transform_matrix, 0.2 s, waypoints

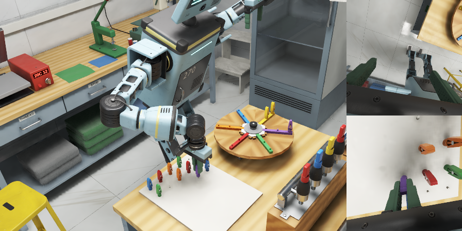R 408 -427 49, -1 0 -100, -99 11 1, 12. L 276 256 399, 0 0 -100, 0 -100 0, 110. Base. Camera 1044 -1263 1023, -55 62 -56, 78 61 -8
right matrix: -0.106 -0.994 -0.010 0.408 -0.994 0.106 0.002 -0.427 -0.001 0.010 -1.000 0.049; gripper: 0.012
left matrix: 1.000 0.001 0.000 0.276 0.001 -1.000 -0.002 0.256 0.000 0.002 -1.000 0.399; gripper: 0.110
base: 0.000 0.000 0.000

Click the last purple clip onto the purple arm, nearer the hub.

right matrix: -0.111 -0.994 -0.009 0.411 -0.994 0.111 0.003 -0.421 -0.002 0.009 -1.000 0.090; gripper: 0.000
left matrix: 1.000 0.001 0.001 0.276 0.001 -1.000 -0.002 0.257 0.001 0.002 -1.000 0.400
